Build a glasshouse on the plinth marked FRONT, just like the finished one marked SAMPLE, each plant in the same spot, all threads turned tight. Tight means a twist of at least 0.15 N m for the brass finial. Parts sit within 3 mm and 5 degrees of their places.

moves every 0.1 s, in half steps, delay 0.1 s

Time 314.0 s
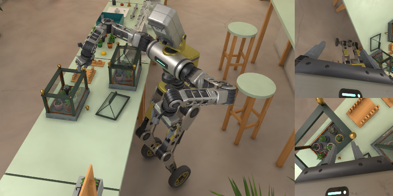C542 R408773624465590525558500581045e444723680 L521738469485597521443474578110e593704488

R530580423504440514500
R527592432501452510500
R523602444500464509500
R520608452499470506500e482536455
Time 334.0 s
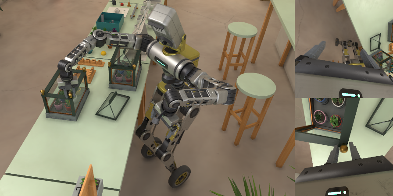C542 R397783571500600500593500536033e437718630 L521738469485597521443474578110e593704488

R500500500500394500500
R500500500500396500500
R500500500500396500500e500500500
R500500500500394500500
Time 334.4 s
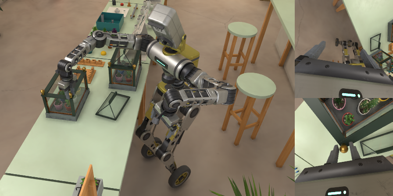C542 R397783571500600500540500592033e436720631 L521738469485597521443474578110e593704488

R500500500500394500500
R500502500500394500500
R500500500499394502500
R500500500499394502500
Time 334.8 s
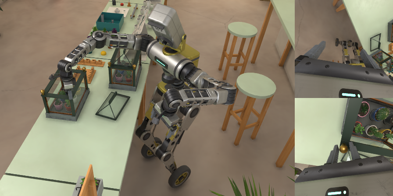C542 R397783571500600500462500592033e436720631 L521738469485597521443474578110e593704488

R500500500500396500500
R500500500500396500500
R500500500500394500500
R500500500500394500500
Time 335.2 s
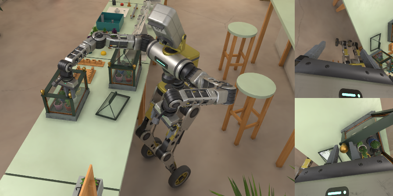C542 R397783571500600500407500537033e436722632 L521738469485597521443474578110e593704488

R498500499500394500500
R499500502502396501500e499500497
R500500500500396500500
R501498498500394500500
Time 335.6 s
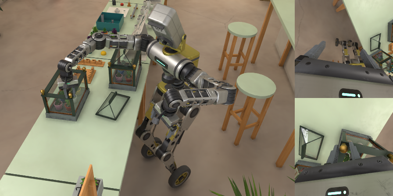C542 R396783571500600500408500460033e436723632 L521738469485597521443474578110e593704488

R500500500500394500500
R500502500500394500500
R500500500500394500500
R500500500500394500500
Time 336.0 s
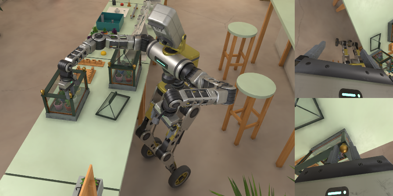C542 R396783571500600500465500406033e435724632 L521738469485597521443474578110e593704488

R500500500502396501500
R500500500502396501500e501496498
R500500500500402500500
R500500500500438500500
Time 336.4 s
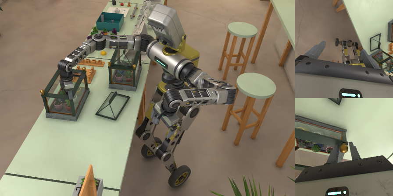C542 R397783571500600500543500410033e435724632 L521738469485597521443474578110e593704488

hold
hold
R500500500500500500482
hold
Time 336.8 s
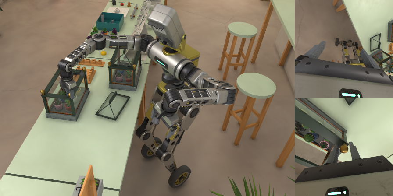C542 R397783571500600500566500425033e435725632 L521738469485597521443474578110e593704488

R500500500
hold
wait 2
R500500500500544500490
R500500500500588500500
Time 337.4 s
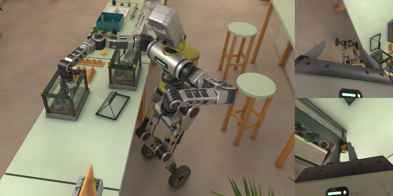C542 R397783571500600500566500425023e435725632 L521738469485597521443474578110e593704488

R500500500500604500500
R500500500500606500500
R500500500500606500500
R500500500500606500500
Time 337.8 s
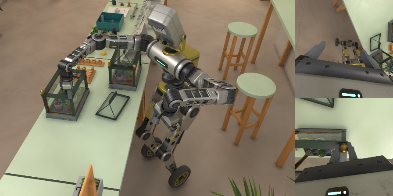C542 R397783571500600500499500400023e435724632 L521738469485597521443474578110e593704488

R500500500500606500500e502488497
R500500500500606500500
R500500500500604500500
R500500500500604500500
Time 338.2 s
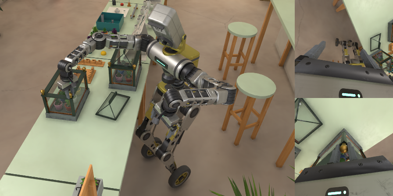C542 R397783571500600500428500431023e436723631 L521738469485597521443474578110e593704488

R500500500499606502500
R500500500499606502500
R500500500500606500500
R500500500500606500500
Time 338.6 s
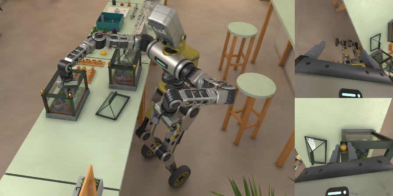C542 R397783571500600500400500503023e436722631 L521738469485597521443474578110e593704488

R500498500499606502500
R500498500500606500500
R500498500500606500500e502488497
R500498500502604501500
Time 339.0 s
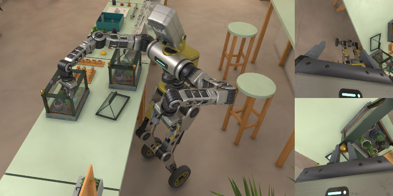C542 R397783571500600500433500574023e436721631 L521738469485597521443474578110e593704488

R500498500502604501500
R500498500500606500500
R500498500502606501500
R500498500502606501500
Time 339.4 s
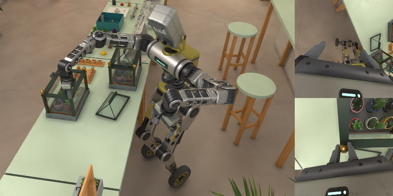C542 R397783571500600499506500600023e436720631 L521738469485597521443474578110e593704488

R500498500500606500500
R500498500500606500500
R500498500500606500500
R500498500500606500500e505486496
